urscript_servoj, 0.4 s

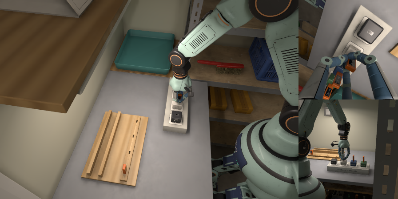R joints 25 24 117 -1 39 -25, 340 -182 903, -13 -1 -99, 99 2 -13, 3, tips 0 -7 144, 11 0 143, -10 -1 144. Torso joints 278. Base. Camera 398 439 1597, 9 -64 -76, -99 -17 2
servoj([0.4288, 0.4169, 2.0498, -0.0137, 0.6727, -0.4380])
rq_move(250)
set_thumb([0.000, -0.007, 0.144])
set_index([0.011, 0.000, 0.143])
set_middle([-0.010, -0.001, 0.144])
set_torso([0.278])
set_base([0.000, 0.000, 0.0000])

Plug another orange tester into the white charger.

servoj([0.4251, 0.4422, 2.0420, -0.0162, 0.6563, -0.4320])
rq_move(251)
set_thumb([0.000, 0.006, 0.137])
set_index([-0.008, -0.004, 0.133])
set_middle([0.010, -0.006, 0.132])
set_base([0.000, 0.000, -0.0001])
